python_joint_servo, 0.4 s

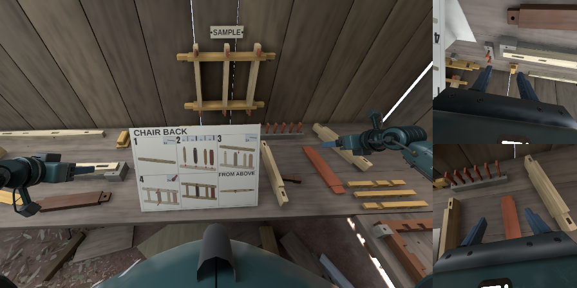R joints 26 64 -24 88 -114 50 1, 567 -465 150, 67 8 -73, 12 -99 0, 82. L joints -34 66 31 124 58 -56 17, 424 421 179, 67 -5 -74, 9 100 1, 54. Torso joints 441. Base. Head 0 43. Camera 112 0 574, 73 0 -68, 0 -100 0
right.servo_j([0.447, 1.123, -0.418, 1.528, -1.989, 0.873, 0.024])
right.gripper.move(0.082)
left.servo_j([-0.595, 1.145, 0.534, 2.165, 1.011, -0.977, 0.305])
left.gripper.move(0.054)
torso.move(0.441)
base.move(0.000, 0.000, 0.000)
head.move(-0.001, 0.750)

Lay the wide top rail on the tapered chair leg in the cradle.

right.servo_j([0.392, 1.069, -0.443, 1.447, -2.007, 0.768, -0.030])
